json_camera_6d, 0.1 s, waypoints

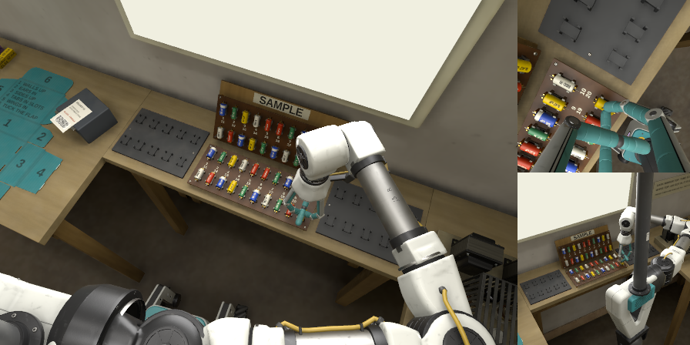R 117 97 885, 2 47 88, -40 81 -42, 32, tips 0 53 154, 5 4 202, -5 7 202. Base. Camera 873, -2 -47 -88
{"arm": {"position": [0.117, 0.097, 0.885], "rotation": [0.917, 0.345, -0.200, -0.399, 0.814, -0.422], "gripper": 0.032, "thumb": [0.000, 0.053, 0.154], "index": [0.005, 0.004, 0.202], "middle": [-0.005, 0.007, 0.202]}, "base": [0.000, 0.000, 0.000]}

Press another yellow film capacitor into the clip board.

{"arm": {"position": [0.116, 0.096, 0.885], "rotation": [0.914, 0.350, -0.204, -0.404, 0.815, -0.416], "gripper": 0.031, "thumb": [0.000, 0.053, 0.154], "index": [0.006, 0.003, 0.199], "middle": [-0.005, 0.003, 0.199]}, "base": [0.000, 0.000, 0.000]}
